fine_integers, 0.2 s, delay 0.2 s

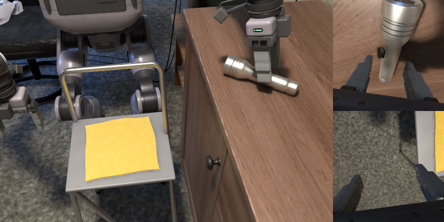R 521 -203 648, 0 0 -100, 0 100 0, 94. L 626 409 861, 26 20 -95, -78 61 -9, 56. Camera 1126 123 1277, -70 9 -71, 13 99 0
52079,-20258,64831,-11,31415,-5,9400,62593,40937,86135,-12515,25191,840,5586

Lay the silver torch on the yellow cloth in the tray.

52072,-20259,64837,-11,31416,-1,9400,63212,41462,84034,-12582,25153,832,1586
